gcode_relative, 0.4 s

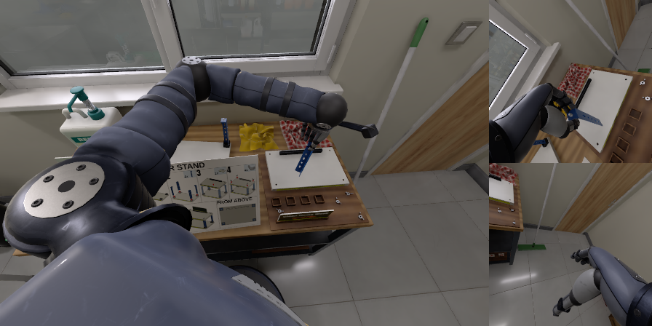R 350 -485 317, 0 0 -100, 100 0 0, 96, tips 15 -12 123, 21 106 124, 4 106 125, -13 107 122, -28 104 102. L 572 109 287, -6 5 -100, -98 -18 4, 19, tips 16 -30 124, 21 -64 125, 4 -64 126, -12 -57 122, -28 -59 109. Base. Head 37 54. Camera 109 45 741, 47 35 -81, 60 -80 0

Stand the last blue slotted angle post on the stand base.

T2 G91 G1 X-25.8 Y92.4 Z12.3 A1.9 B2.1 C-20.3 S4.0
